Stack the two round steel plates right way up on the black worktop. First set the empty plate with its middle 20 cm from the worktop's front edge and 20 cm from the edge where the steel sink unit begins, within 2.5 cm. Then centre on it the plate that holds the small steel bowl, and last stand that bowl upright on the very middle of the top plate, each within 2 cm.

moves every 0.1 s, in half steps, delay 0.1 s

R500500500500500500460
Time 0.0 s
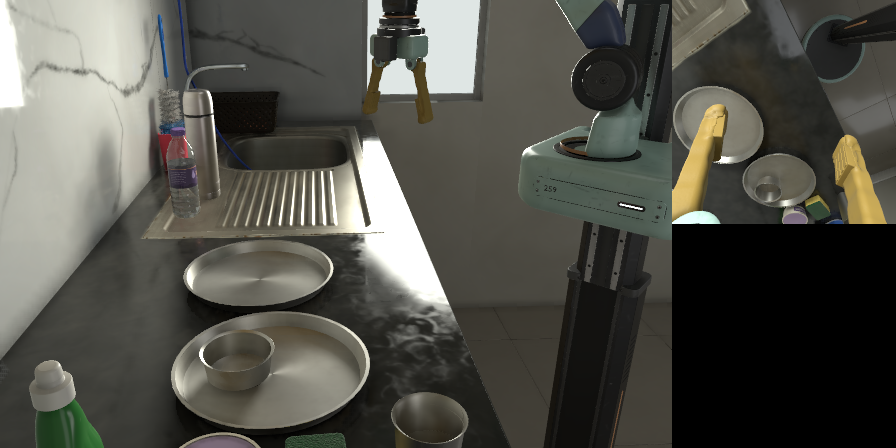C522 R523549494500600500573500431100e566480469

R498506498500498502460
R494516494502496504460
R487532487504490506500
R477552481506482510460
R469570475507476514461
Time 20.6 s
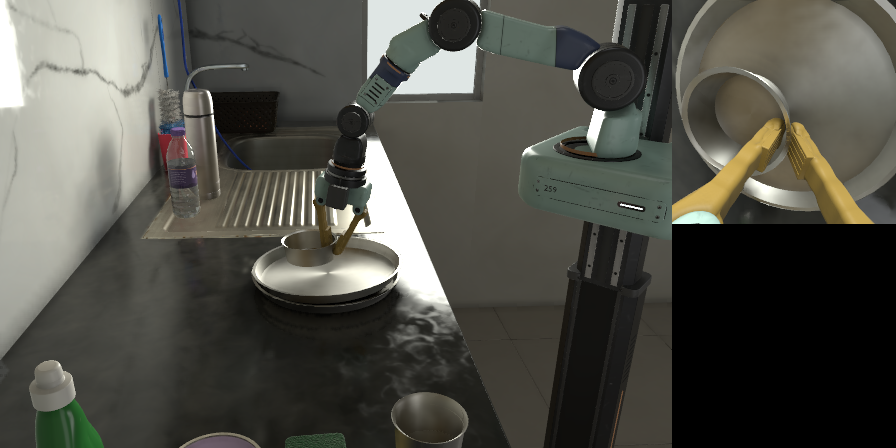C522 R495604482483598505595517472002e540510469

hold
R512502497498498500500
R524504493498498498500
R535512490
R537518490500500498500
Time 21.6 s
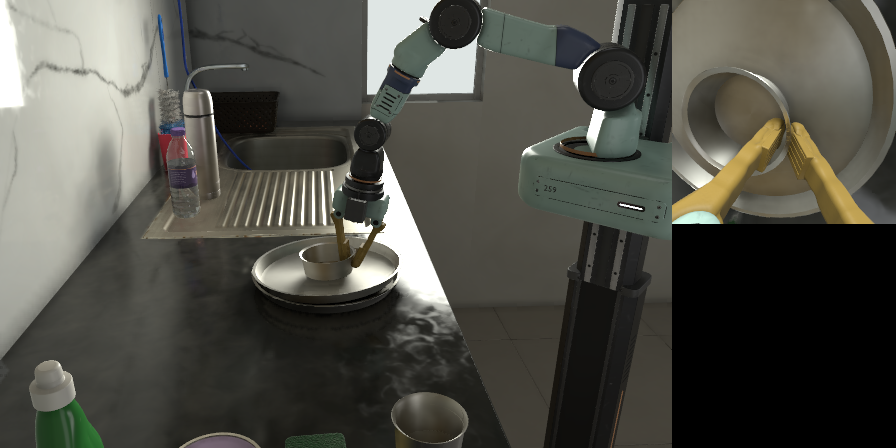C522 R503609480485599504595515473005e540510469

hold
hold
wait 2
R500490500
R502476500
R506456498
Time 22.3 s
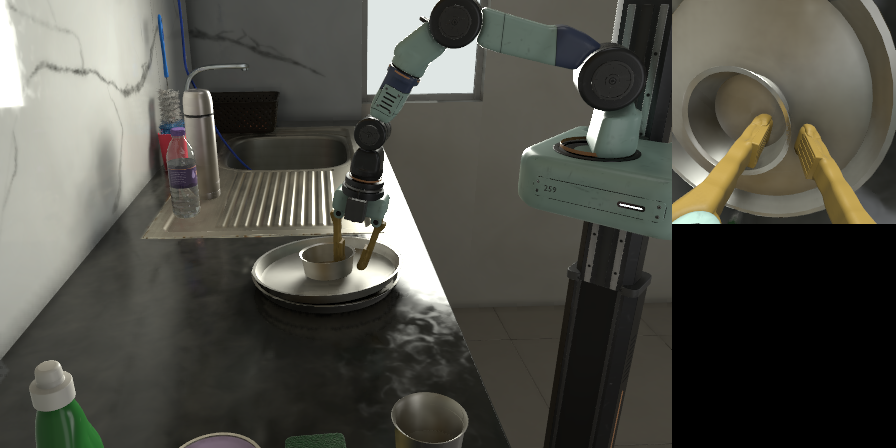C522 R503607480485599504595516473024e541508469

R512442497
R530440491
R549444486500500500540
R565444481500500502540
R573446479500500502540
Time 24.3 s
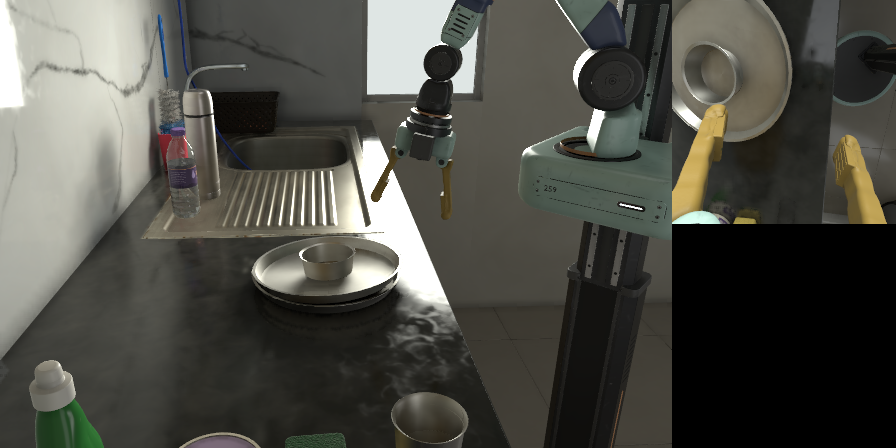C522 R527582473483599504595517473100e563481463

done
